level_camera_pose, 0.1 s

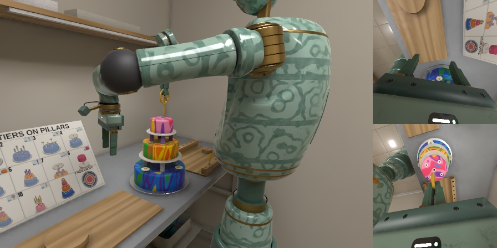R -90 83 987, 0 100 0, -86 0 51, 5. L -248 261 745, -2 100 -1, -56 0 83, 76. Base. Camera 1292, 1 21 98, 100 -6 0
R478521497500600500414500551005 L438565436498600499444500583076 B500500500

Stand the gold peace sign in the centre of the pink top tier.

R477521496500600501414500551000
